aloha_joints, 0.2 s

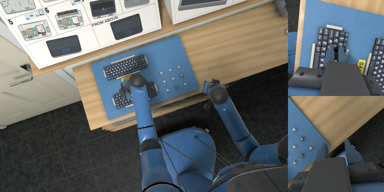R joints -14 -14 123 -17 -91 42, 416 -200 113, 37 -22 -90, -51 -86 0, 45. L joints -7 15 79 -23 -96 96, 523 247 40, -1 40 -92, 100 1 0, 13. Torso joints 790. Base. Camera 258 192 1342, 17 -4 -98, -32 -95 -2
[-0.129, 0.258, 1.372, -0.410, -1.683, 1.672, 0.14, -0.246, -0.240, 2.153, -0.304, -1.586, 0.726, 0.48, 0.790, 0.000, 0.000, 0.000]

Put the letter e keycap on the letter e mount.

[-0.127, 0.257, 1.374, -0.410, -1.682, 1.668, 0.00, -0.246, -0.240, 2.153, -0.303, -1.586, 0.725, 0.48, 0.790, 0.000, 0.000, 0.000]
